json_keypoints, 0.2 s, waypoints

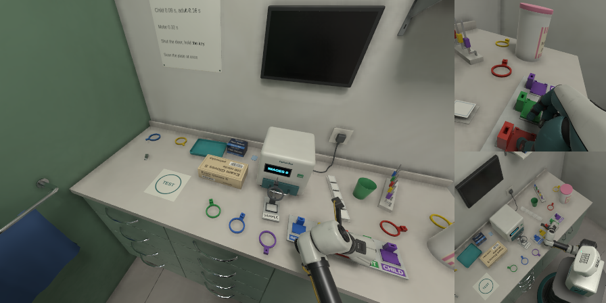R 342 -435 34, 38 -25 -89, -37 -92 10, 16, tips 16 25 124, 16 69 125, 6 43 74, -10 40 66, -21 39 59. Base. Camera 75 -6 669, 77 -2 -64, -3 -100 0
{"arm": {"points": [295.6, -404.3, 140.5, 348.4, -417.8, 32.0, 334.8, -451.3, 35.7], "thumb": [15.7, 24.8, 124.0], "index": [15.5, 69.3, 125.4], "middle": [5.8, 43.1, 74.1], "ring": [-9.9, 40.0, 66.2], "little": [-21.5, 39.3, 58.6]}, "base": [0.0, 0.0, 0.000]}

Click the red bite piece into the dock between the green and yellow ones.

{"arm": {"points": [293.5, -404.6, 127.2, 345.9, -417.7, 18.5, 332.2, -451.5, 22.2], "thumb": [15.2, 24.4, 124.2], "index": [15.4, 69.0, 125.3], "middle": [5.7, 43.2, 74.3], "ring": [-9.9, 39.9, 66.3], "little": [-21.4, 39.3, 59.4]}, "base": [0.0, -0.1, 0.000]}
